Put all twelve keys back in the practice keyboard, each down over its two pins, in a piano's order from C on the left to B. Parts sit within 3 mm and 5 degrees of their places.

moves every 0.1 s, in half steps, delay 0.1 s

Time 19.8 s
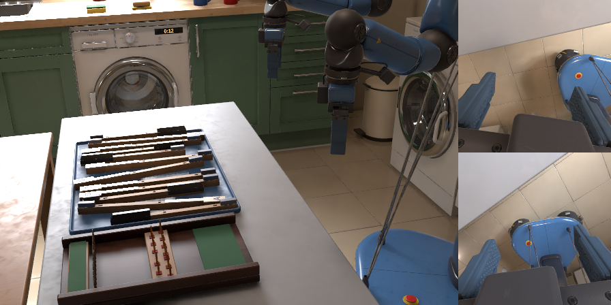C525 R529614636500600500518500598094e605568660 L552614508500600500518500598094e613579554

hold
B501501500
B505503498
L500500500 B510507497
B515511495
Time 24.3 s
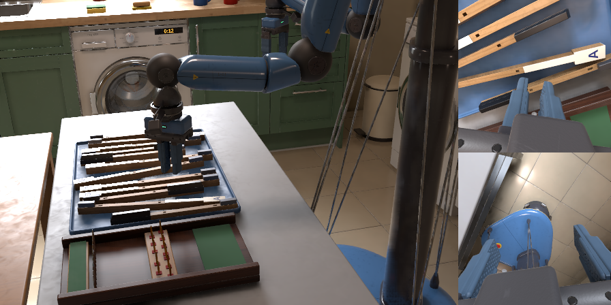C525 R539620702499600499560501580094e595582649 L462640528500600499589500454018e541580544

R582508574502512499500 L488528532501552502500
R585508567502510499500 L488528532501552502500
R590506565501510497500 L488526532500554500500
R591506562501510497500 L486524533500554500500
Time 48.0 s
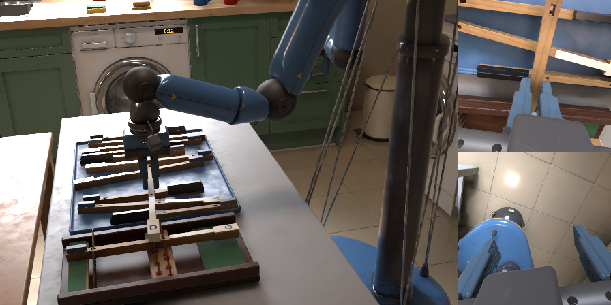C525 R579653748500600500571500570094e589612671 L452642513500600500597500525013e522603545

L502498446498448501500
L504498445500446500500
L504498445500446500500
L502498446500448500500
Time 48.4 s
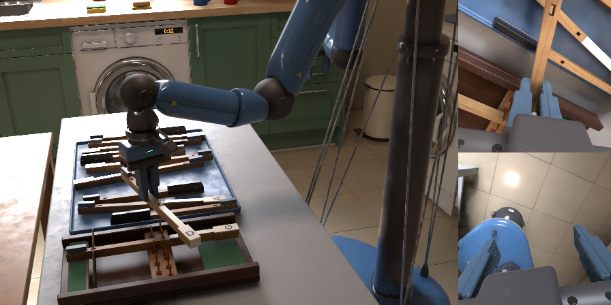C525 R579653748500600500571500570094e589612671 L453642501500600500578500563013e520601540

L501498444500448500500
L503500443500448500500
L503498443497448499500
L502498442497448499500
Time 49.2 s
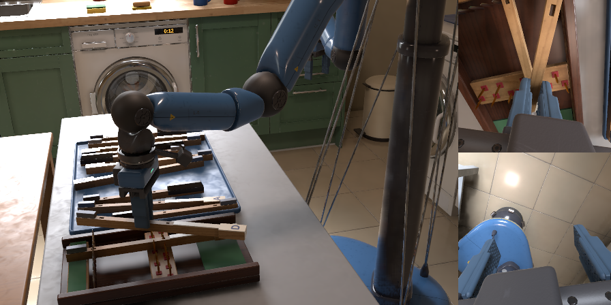C525 R579653748500600500571500570094e589612671 L454642474500600500508500600013e514592525

L504500436498454501500
L503502443500464500500
L503502451500474500500
L503506464500486500500
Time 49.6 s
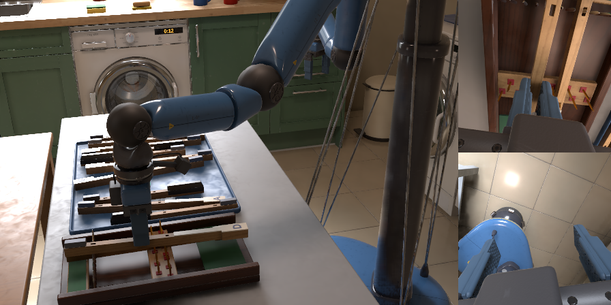C525 R579653748500600500571500570094e589612671 L454643463500600500481500598013e512587519

L501506477
L501504490
R501500502 L501500497
hold
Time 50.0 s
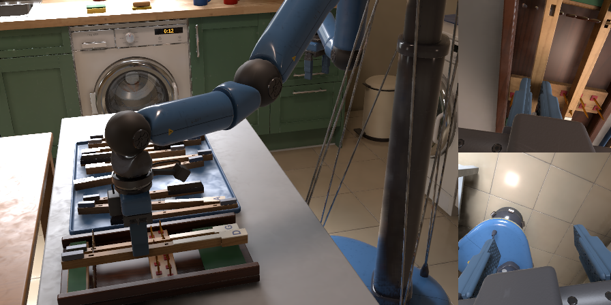C525 R579652748500600500571500570094e589612671 L455644458500600500477500597013e511583515

hold
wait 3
L499498503
hold
hold
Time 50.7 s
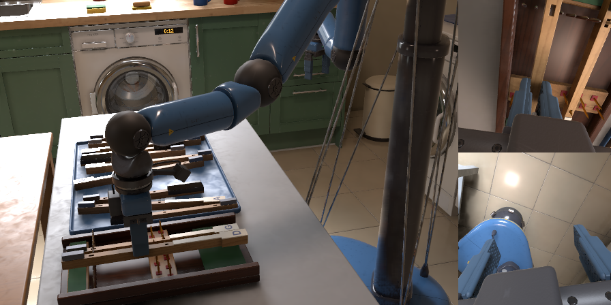C525 R579652748500600500571500570094e589612671 L455644458500600500477500597013e511583515

hold
L502502499
L502506499
L500508500499500498500
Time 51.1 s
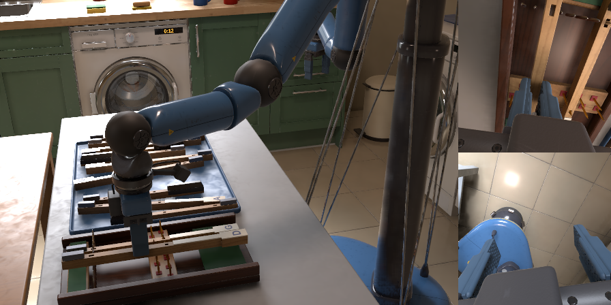C525 R579653748500600500571500570094e589612671 L455645458500600500477500597013e511584515

L500508500
L500510500
L500514500
L500516500
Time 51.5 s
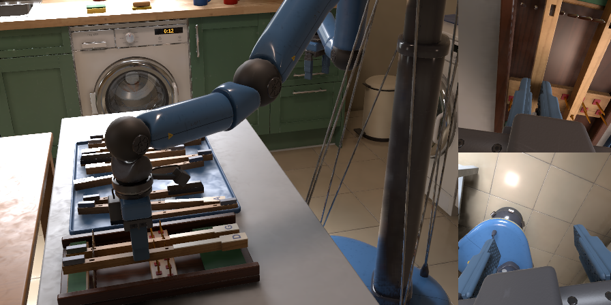C525 R579653748500600500571500570094e589612671 L454648458500600500477500597013e511583515

L501518502
L501518502
L501516502
L500510500
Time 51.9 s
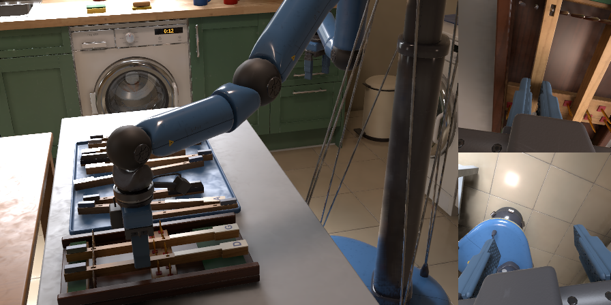C525 R579652748500600500571500570094e589612671 L455652458500600500477500597013e511583515

L500506500
hold
hold
hold
L501502502500500500510
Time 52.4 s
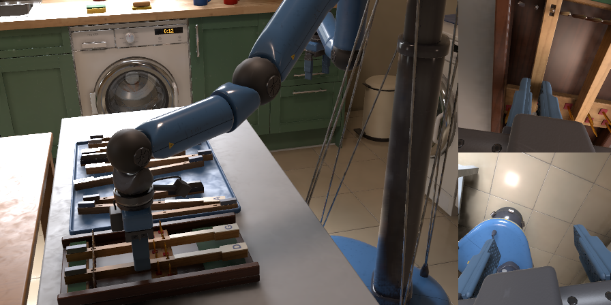C525 R579653748500600500571500570094e589612671 L455652458500600500477500597013e510582514

L501502502500500500506
hold
hold
hold
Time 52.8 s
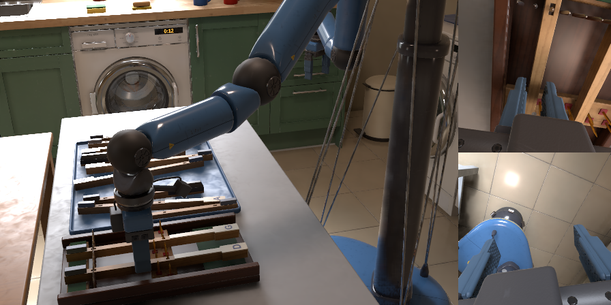C525 R579653748500600500571500570094e589612671 L455653459501600500477500597021e510583515

hold
L500490500
L500474500
L498464513
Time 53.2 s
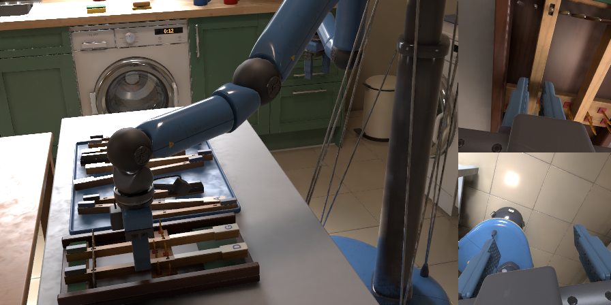C525 R579653748500600500571500570094e589612671 L455651459500600500477500597019e511583515

L494468535
L490478560
L485486586
L482492601500502500500
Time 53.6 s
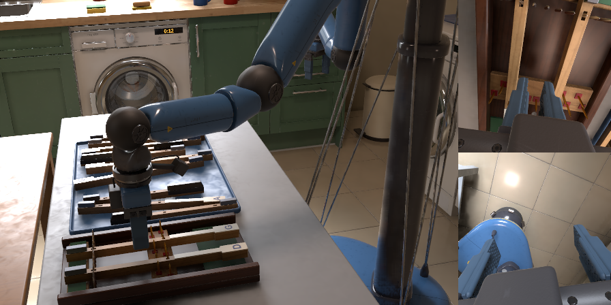C525 R579652748500600500571500570094e589612671 L452645471500600500477501597019e513590523

L482498608
L482500608
L482500608503502501500
L482500608
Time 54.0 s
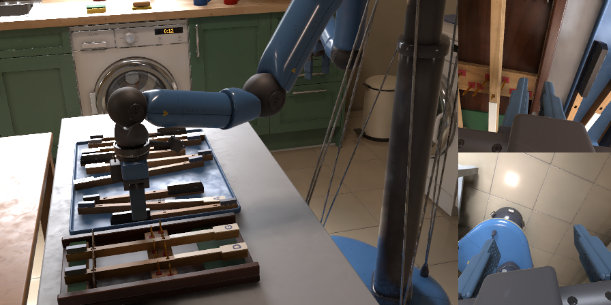C525 R579653748500600500571500570094e589612671 L448644495500600500479500598019e516598537

L480502609500502500500
L481506606500502500500
L481514606502502499500
L483522605502502499500
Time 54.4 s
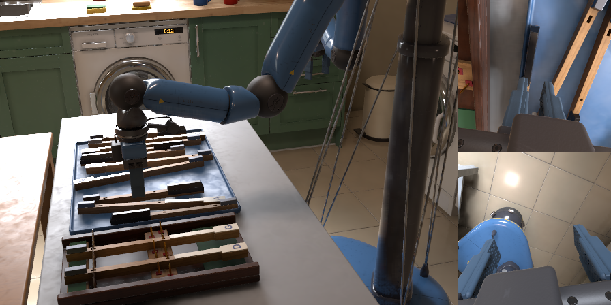C525 R579653748500600500571500570094e589612671 L444646520500600499480501598019e518602547

L483526605
L483522605501502502500
L481512606501504502500
L480504609
